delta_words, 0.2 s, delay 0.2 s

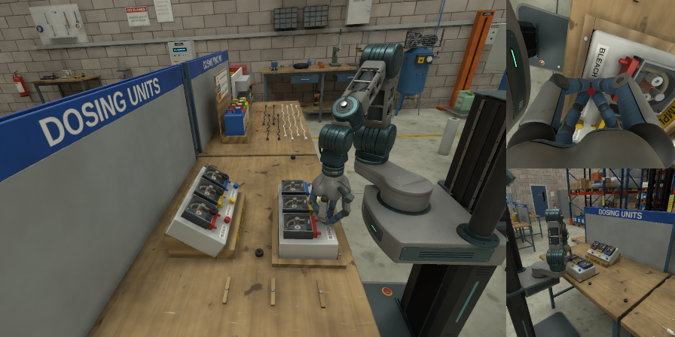R 206 513 630, 0 100 0, -83 0 56, 14, tips 0 -15 157, 16 0 157, 0 17 157, -16 0 157. Base. Camera 612, -2 46 89, 100 5 0

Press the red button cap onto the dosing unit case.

R down 10 tipaway 0 close 14t500517491i474501484m500473483r527501483 B500500500
